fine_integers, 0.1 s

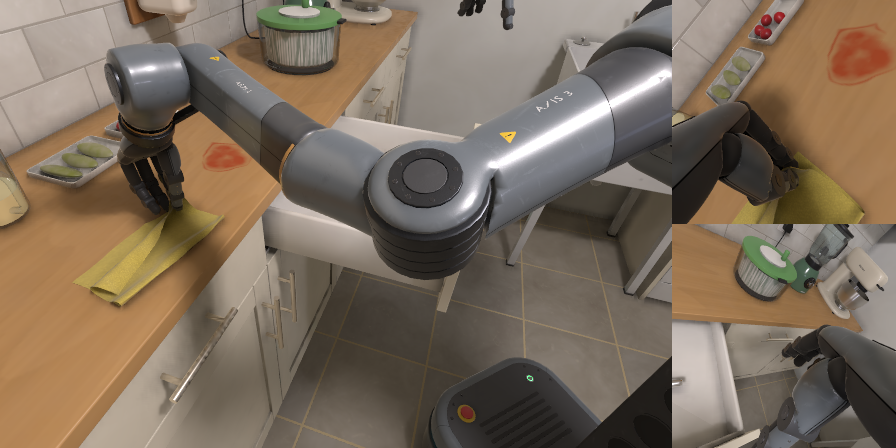R 530 17 393, 0 0 -100, 100 0 0, 96, tips 17 -13 122, 29 106 124, 6 107 125, -18 107 121. L 444 679 189, -18 -8 -98, -90 -38 20, 0, tips 17 -34 123, 24 -48 124, 6 -47 125, -13 -48 121. Camera -120 679 570, 68 -36 -64, -44 -90 3
52989,1730,39300,22203,22223,0,9600,1683,-1268,12194,2905,10594,12350,560,10698,12462,-1797,10677,12109,44354,67881,18937,24750,-16346,-1614,0,1665,-3411,12315,2354,-4781,12406,560,-4690,12473,-1263,-4784,12128

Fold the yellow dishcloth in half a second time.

53018,1733,39281,22207,22223,-2,9600,1682,-1267,12195,2905,10593,12350,560,10697,12462,-1797,10676,12109,43930,67498,19709,24777,-16356,-1588,0,1679,-3703,12222,2357,-4521,12318,560,-4590,12373,-1301,-4855,12133
